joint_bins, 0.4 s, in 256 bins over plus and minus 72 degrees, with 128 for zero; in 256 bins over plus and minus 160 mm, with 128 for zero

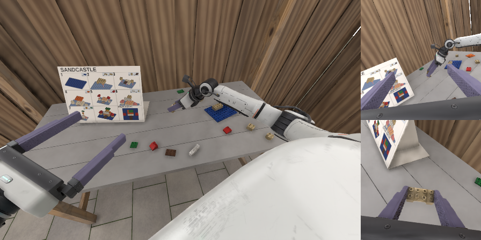R joints 33 52 -33 87 -117 50 -6, 634 -331 85, 65 27 -71, 39 -92 0, 62. L joints 9 16 -12 141 -125 63 -23, 425 8 315, 54 -83 -13, -84 -53 -14, 128. Torso joints 310. Base. Camera 137 -44 560, 58 -39 -72, -55 -83 0

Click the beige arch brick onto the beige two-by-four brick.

128 129 128 128 128 128 128 104 128 128 128 128 128 128 128 255 128 160 124 108
